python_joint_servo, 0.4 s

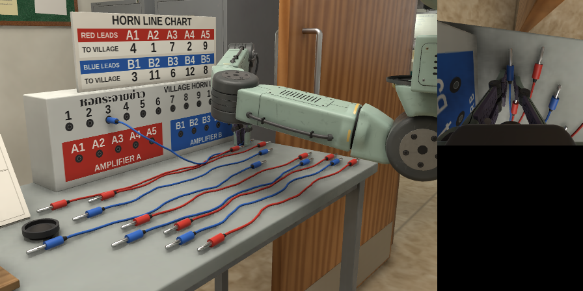R joints -15 98 82 75 -97 -97 23, 782 -244 19, 0 -5 -100, -99 -10 0, 12. Torso joints 547. Base. Camera 31 767 324, 62 -74 -25, -77 -64 -1
arm.servo_j([-0.270, 1.706, 1.425, 1.316, -1.689, -1.699, 0.402])
arm.gripper.move(0.012)
torso.move(0.547)
base.move(0.000, 0.000, 0.000)

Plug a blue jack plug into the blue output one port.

arm.servo_j([-0.279, 1.728, 1.422, 1.319, -1.709, -1.707, 0.403])
arm.gripper.move(0.000)
torso.move(0.548)
